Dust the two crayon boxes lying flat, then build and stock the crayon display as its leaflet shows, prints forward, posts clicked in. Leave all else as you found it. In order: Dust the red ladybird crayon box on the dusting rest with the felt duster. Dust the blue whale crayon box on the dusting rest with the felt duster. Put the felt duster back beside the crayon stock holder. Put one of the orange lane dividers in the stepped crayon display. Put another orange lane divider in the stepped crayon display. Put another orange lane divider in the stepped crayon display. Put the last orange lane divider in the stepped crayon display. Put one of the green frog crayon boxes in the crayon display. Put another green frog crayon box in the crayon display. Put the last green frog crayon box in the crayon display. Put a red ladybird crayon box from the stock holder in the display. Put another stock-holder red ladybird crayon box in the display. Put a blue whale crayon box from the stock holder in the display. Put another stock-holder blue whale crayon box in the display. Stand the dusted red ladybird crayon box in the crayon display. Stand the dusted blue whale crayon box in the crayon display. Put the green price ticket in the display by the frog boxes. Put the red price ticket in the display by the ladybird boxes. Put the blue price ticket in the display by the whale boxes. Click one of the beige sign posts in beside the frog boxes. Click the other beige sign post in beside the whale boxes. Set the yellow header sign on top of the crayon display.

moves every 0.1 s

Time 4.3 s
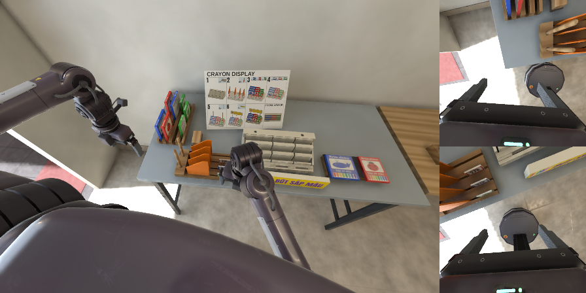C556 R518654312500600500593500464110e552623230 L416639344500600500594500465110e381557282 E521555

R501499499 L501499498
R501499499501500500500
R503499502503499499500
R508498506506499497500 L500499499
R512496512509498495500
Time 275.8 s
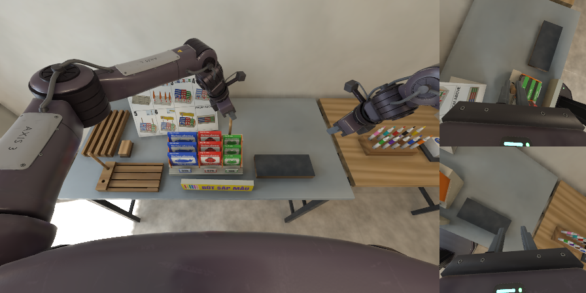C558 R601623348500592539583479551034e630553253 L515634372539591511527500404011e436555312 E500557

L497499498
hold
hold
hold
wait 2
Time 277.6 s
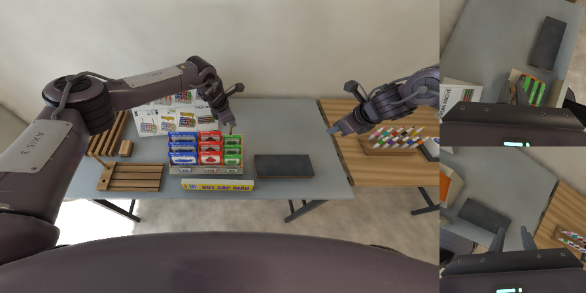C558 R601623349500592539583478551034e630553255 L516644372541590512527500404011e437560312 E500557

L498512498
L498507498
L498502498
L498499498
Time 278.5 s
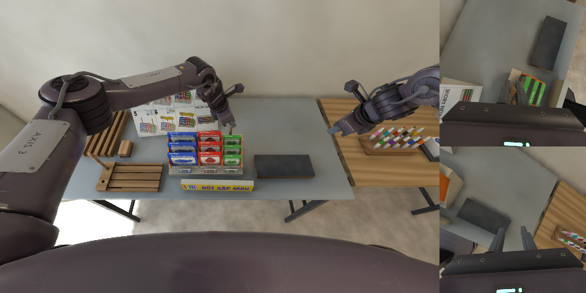C558 R601623348500592538583479551034e630552253 L516644370541591511527500404011e436560311 E500557

L498497498
hold
L499498498
L498501498500500501500
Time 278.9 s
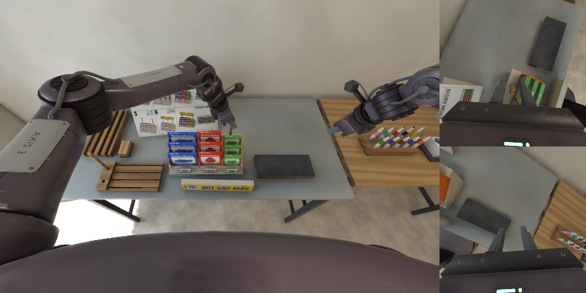C558 R601623348500592539583478551034e630553253 L516644371541590512527500404030e436560311 E500557

hold
hold
hold
hold
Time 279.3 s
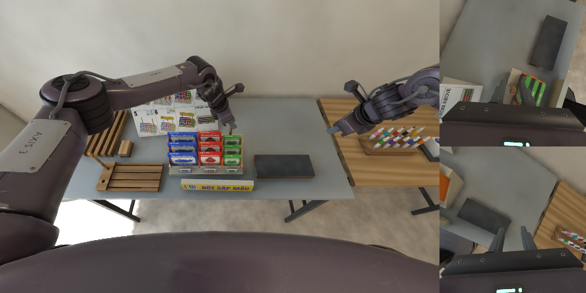C558 R601623348500592538583479551034e630553253 L516644371540591511527500404030e436560311 E500557

L494487496
L486477494500500500503
L473480492
L461489490
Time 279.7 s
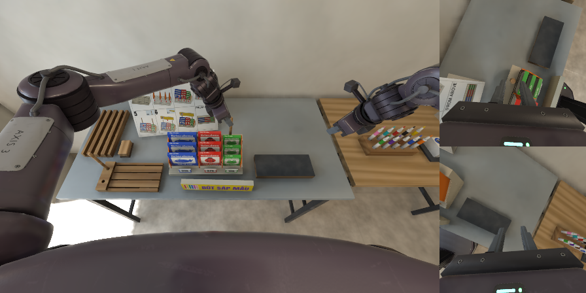C558 R601623348500592539583479551034e630553253 L510637369540591512527501404033e428556310 E500557

L449497488
L441503486e455497483
L438506485
L439505485
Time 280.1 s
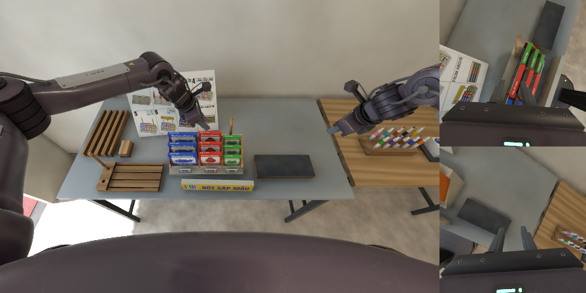C558 R601623348500592539583479551034e630553253 L485638364540591512527501404033e408555302 E500557

L439506485
L439505486
L439505486e470497473
L438505485e473496474
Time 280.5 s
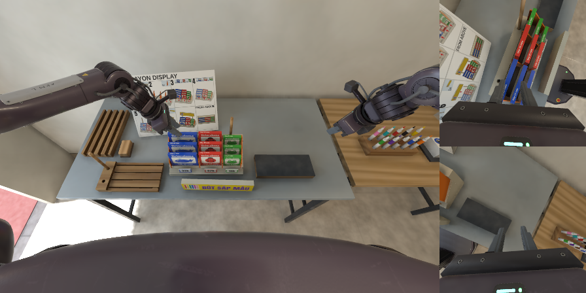C558 R601623348500592538583479551034e630553254 L458640358540591512527501404033e391555289 E500557

L438505485e476497474
L439506485e480496476
L439506486
L439505486
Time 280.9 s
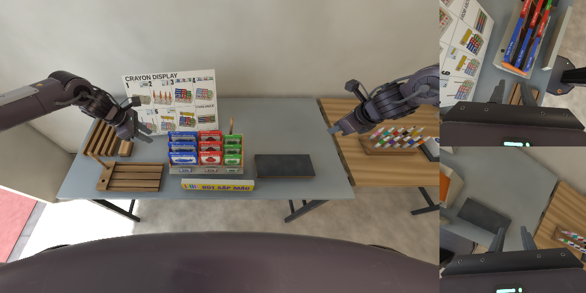C558 R601623348500592538583479551034e631553254 L431642352540591512527501404033e381552277 E500557

L439506485
L439505486
L439505486499500501500
L439505486
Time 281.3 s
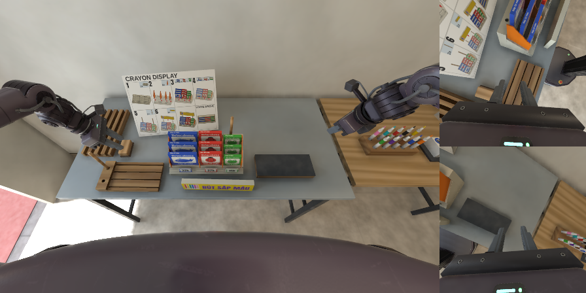C558 R601623349500592539583478551034e631553254 L404645347540591511527500404033e377552268 E500557

L440505486e500499499
L441505486e502498505
L447504488
L456504489
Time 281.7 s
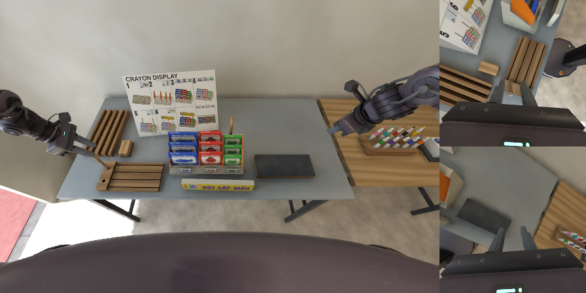C558 R601623349500592539583478551034e631553254 L378648341540591511527500404033e377553269 E500557

L475502493
L492500497
hold
hold
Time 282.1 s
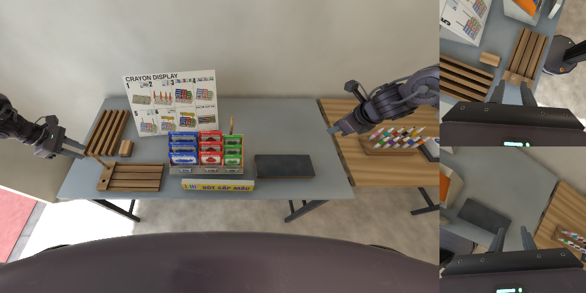C558 R601623348500592538583478551034e631553254 L371649339540591511527500404033e378553270 E500557

hold
hold
hold
hold
L502499499
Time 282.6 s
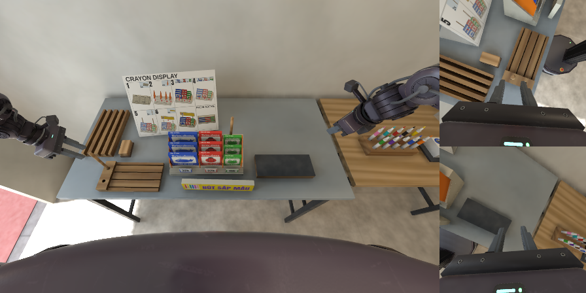C558 R601623348500592539583478551034e631553254 L371649340540591511527500404033e378553270 E500557

L503499499
hold
hold
L501499499
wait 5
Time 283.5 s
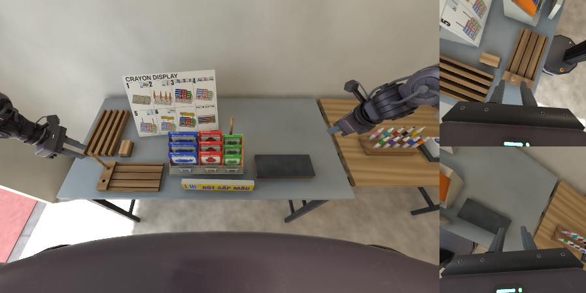C558 R601623349500592539583478551034e631553254 L372649340540591511527500404033e378553270 E500557

L504508500
L508517501
L509518501
L508516501
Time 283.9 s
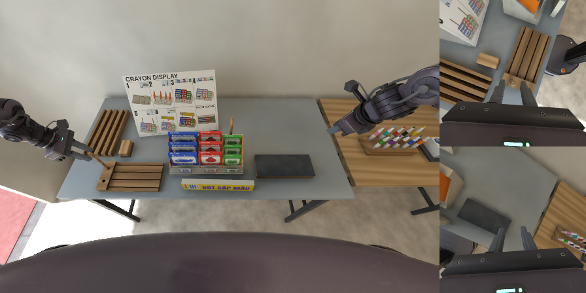C558 R601623349500592538583478551034e631553254 L375655341540591511527500404033e379556272 E500557

L507515501
L507513500
L505507500
L502502499
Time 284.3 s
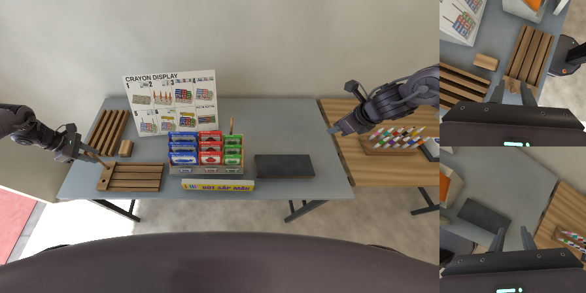C558 R601623348500592539583478551034e631553254 L377660341540591511527500404033e380558273 E500557

hold
L500499498500500500467
hold
hold
hold
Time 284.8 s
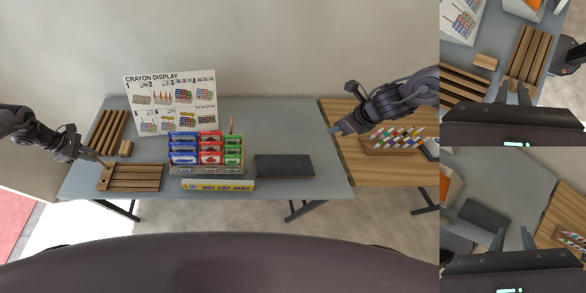C558 R601623348500592539583478551034e631553254 L377660341540591511527500404019e380558273 E500557

hold
hold
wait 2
L501486499
L501472499
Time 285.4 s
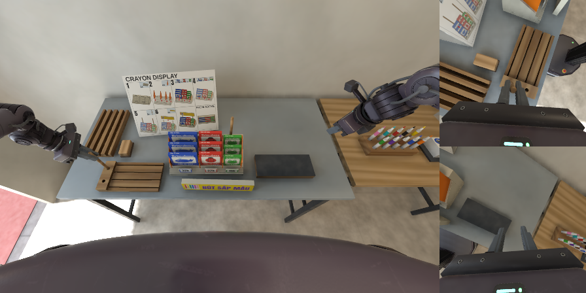C558 R601623348500592538583478551034e631553254 L377660341540591511527500404011e379557272 E500557

L501465498
L501464499
L503465500
L509467503
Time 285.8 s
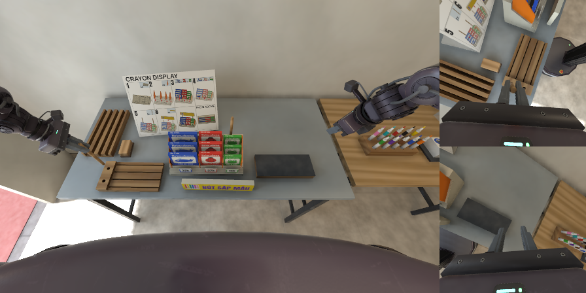C558 R601623349500592539583478551034e631553254 L377643342539591511527500404011e376552268 E500557

L525477513
L542488524500501500500e507493517
L553494530e512496523
L557495532
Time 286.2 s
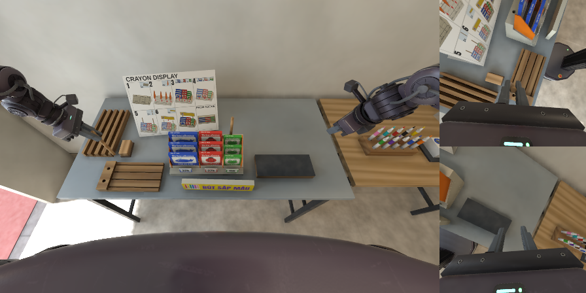C558 R601623349500592539583478551034e631553254 L393636351539591510526500403011e379549273 E500557

L558496532
L557496532
L556496531
L556496531
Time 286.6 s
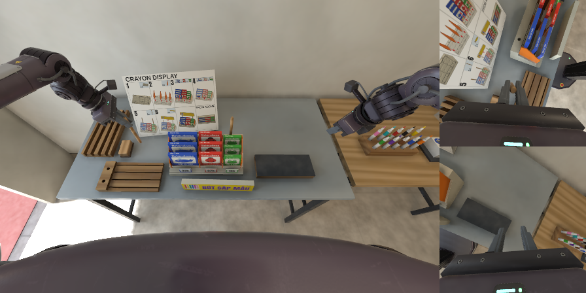C558 R601623348500592538583478551034e631553254 L419635365540591510526500403011e387550285 E500557

L556497531
L556496529
L553495519e531499527
L549494508e523498518
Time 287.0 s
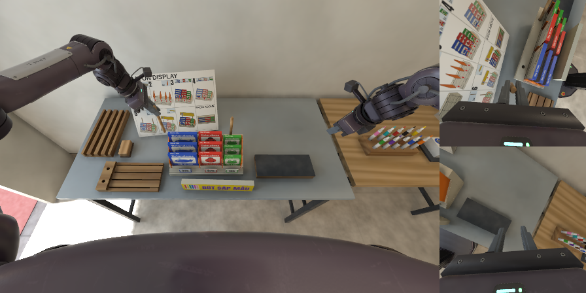C558 R601623348500592538583479551034e630553253 L443634377540591510526499403011e401551298 E500557

L541493494e510501506
L533493483e500501500
L523495481
L517499483
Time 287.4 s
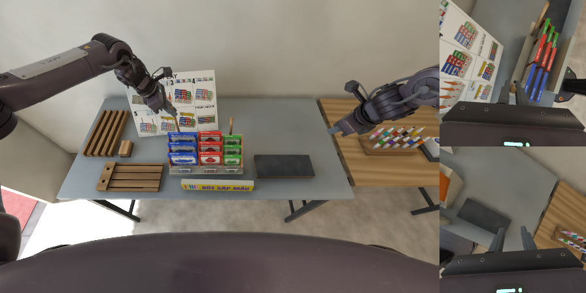C558 R601623348500592539583478551034e630553253 L459631373539591511526500403011e401551298 E500557

L510506489
L504509496
L501506498
hold
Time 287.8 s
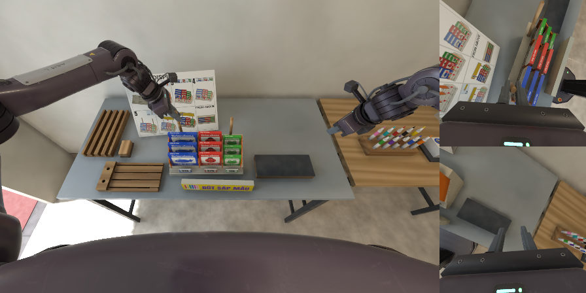C558 R601624348500592538583479551034e630553253 L462634371540591510526500403011e400553298 E500557

hold
hold
hold
hold
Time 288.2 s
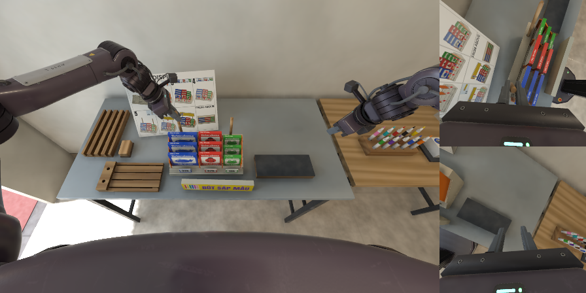C558 R601623348500592539583478551034e630553253 L462634370540591511526500403011e400553298 E500557

L497500499
hold
hold
hold
hold
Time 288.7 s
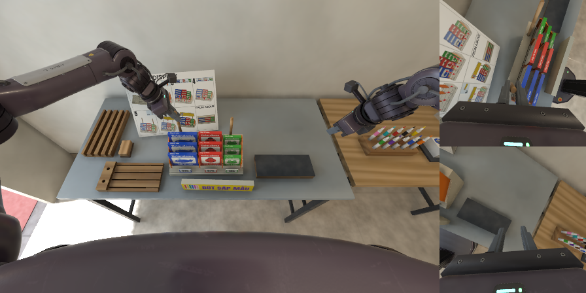C558 R601623348500592538583479551034e630553253 L461634370540591511526500403011e400553298 E500557

hold
hold
L499503499
L499508500
L499512500
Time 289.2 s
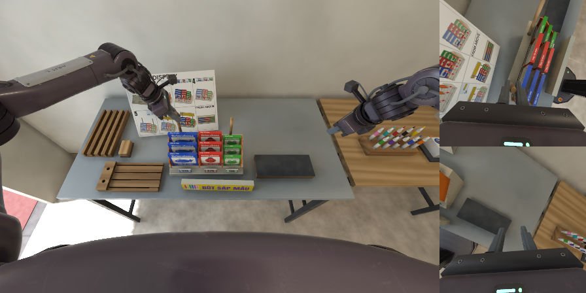C558 R601623348500592539583479551034e630553253 L461636371540591510526500403011e401554298 E500557

L499513499
L499513498
L499513498
L499511499
